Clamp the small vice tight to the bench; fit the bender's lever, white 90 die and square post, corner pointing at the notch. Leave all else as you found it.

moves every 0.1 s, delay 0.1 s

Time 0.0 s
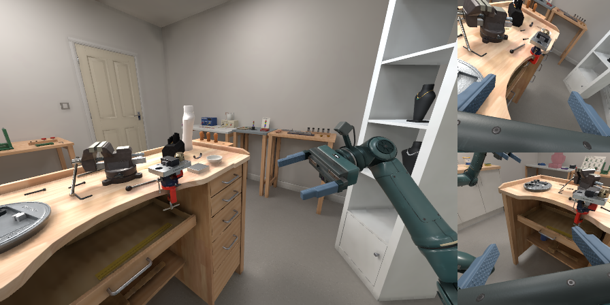C516 R537540342404526491484475596110e607580298 L401527302536539585593483469110e369561206 E478516

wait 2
B501498501
B502495503
B503492504
B503490505
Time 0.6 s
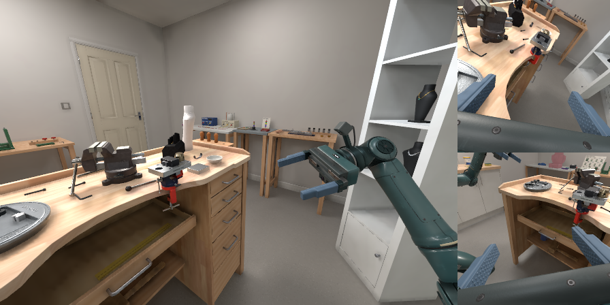C516 R537540342404526491484475596110e607580297 L401527302536539585593483469110e369561206 E478516

B504488506
B505486508
B506484509
B507482510
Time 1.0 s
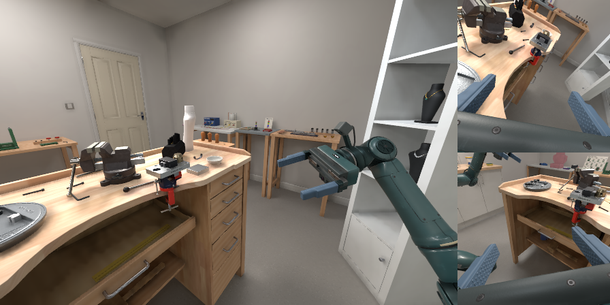C516 R537540342404526491484475596110e606580297 L401527302536539585593483469110e369561206 E478516

B508479511
B508477513
B509475514
B510474514
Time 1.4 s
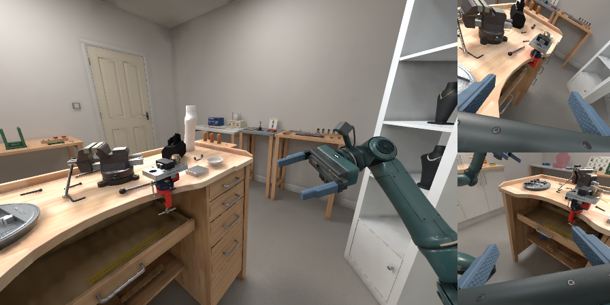C516 R537540342404526491484475596110e606580296 L401527302536539585593483469110e368561206 E478516

B511472515
B511470516
B511468517
B512467518
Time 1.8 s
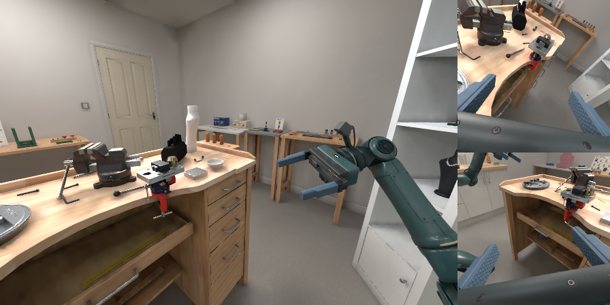C516 R537540342404526491484475596110e606580296 L401527302536539585593483469110e368561206 E478516

B513465519
B514464520
B514463520
B515461521
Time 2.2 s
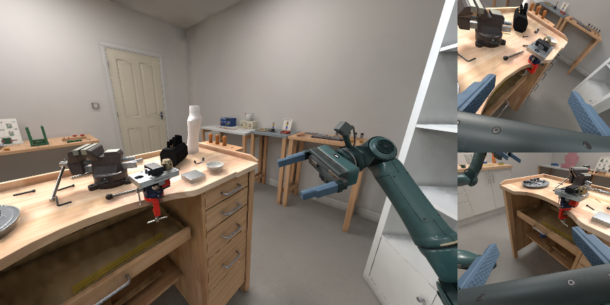C516 R537540342404526491484475596110e606580295 L401527302536539585593483469110e368561206 E478516

B515461521
B515460522
B515460523
B515459523
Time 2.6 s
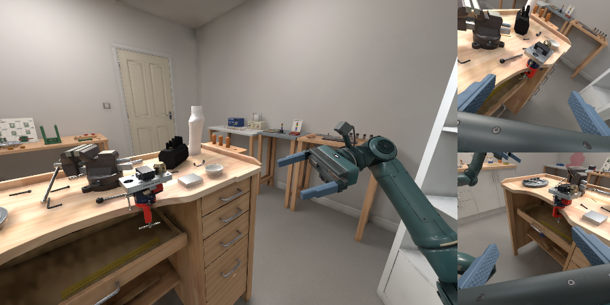C516 R537540342404526491484475596110e606580295 L401527302536539585593483469110e368561206 E478516

B516459522
B516458523
B516457523
B515458523
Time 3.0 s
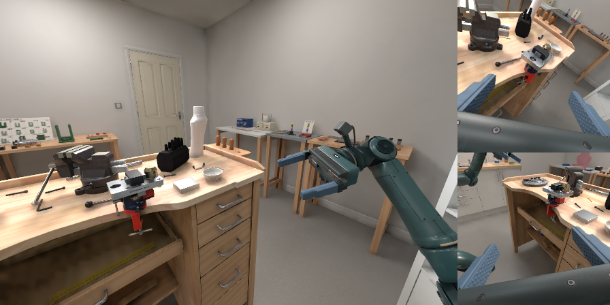C516 R537540342404526491484475596110e607580298 L401527302536539585593483469110e370561206 E478516

B516458523
B516459523
B516459522
B515459522
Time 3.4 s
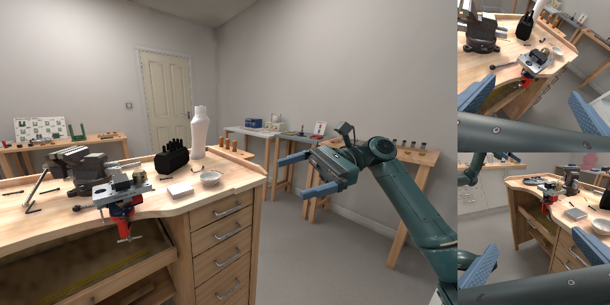C516 R537540342404526491484475596110e606580295 L401527302536539585593483469110e368561206 E478516

B515460521
B515461521
B514462521
B513463521
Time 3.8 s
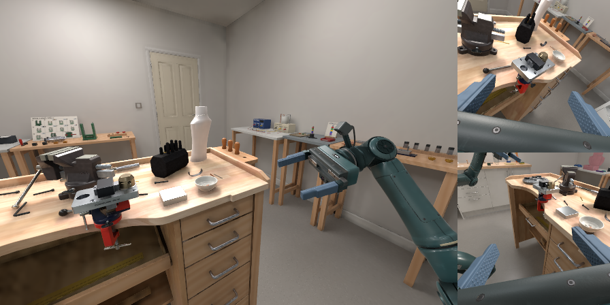C516 R537540342404526491484475596110e606580295 L401527302536539585593483469110e368561206 E478516

B513464520
B513466518
B513467518
B512468517
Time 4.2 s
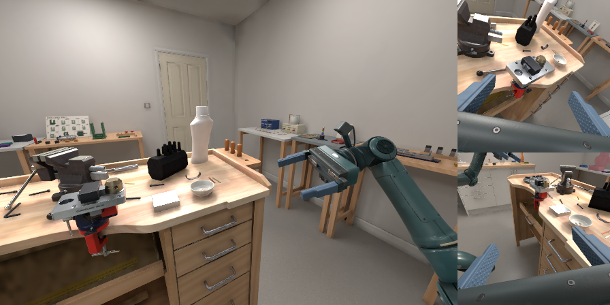C516 R537540342404526491484475596110e606580296 L401527302536539585593483469110e368561206 E478516

B511470516
B510472515
B510474515
B509476514
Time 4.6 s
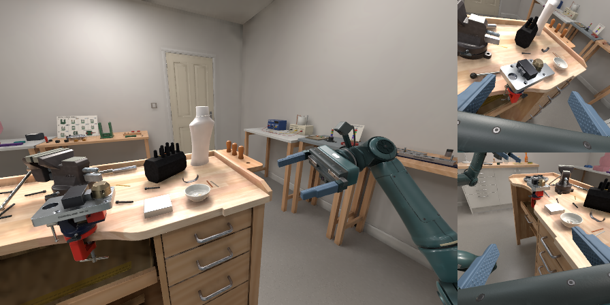C516 R537540342404526491484475596110e606580296 L401527302536539585593483469110e368561206 E478516

B508477512
B507479511
B507481510
B506484509
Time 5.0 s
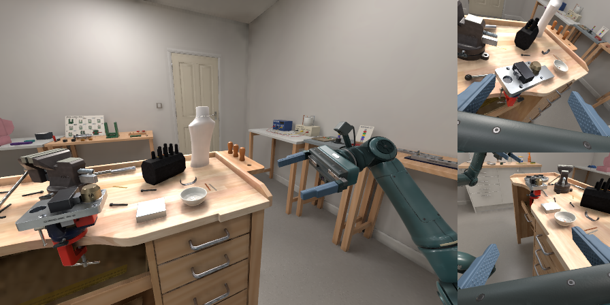C516 R537540342404526491484475596110e606580296 L401527302536539585593483469110e368561206 E478516

B505486507
B504489506
B504491505
B503493504
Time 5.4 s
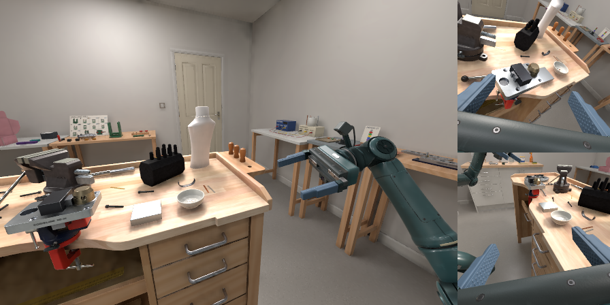C516 R537540342404526491484475596110e606580297 L401527302536539585593483469110e369561206 E478516

B502495503
hold
hold
hold
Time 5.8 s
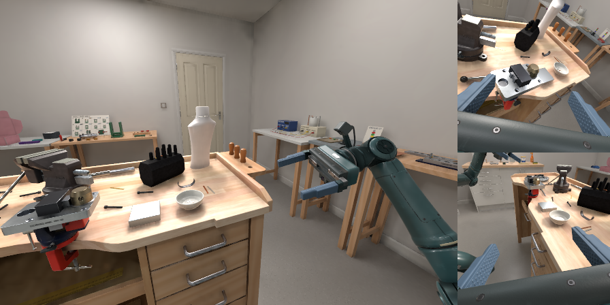C516 R537540342404526491484475596110e607580297 L401527302536539585593483469110e369561206 E478516

hold
E501501
E514509
E541527
E575550
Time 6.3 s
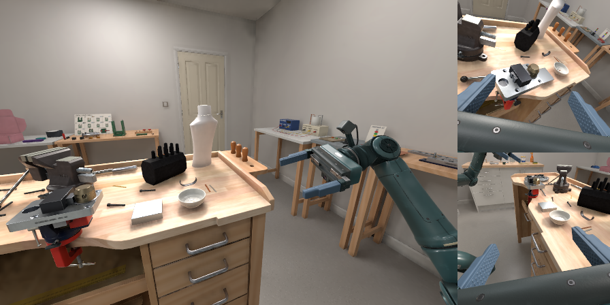C517 R540540341404526493487475596110e608580295 L403527305538539584593483466110e369560209 E479517

E601568
E610573
E597565
E567545
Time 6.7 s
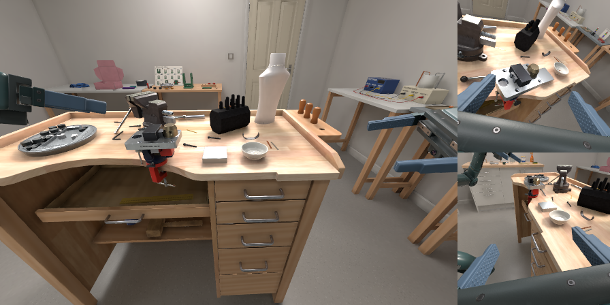C532 R581534319409526531525475594110e626574250 L441521338567539563572483433110e373554263 E501532

hold
hold
hold
hold
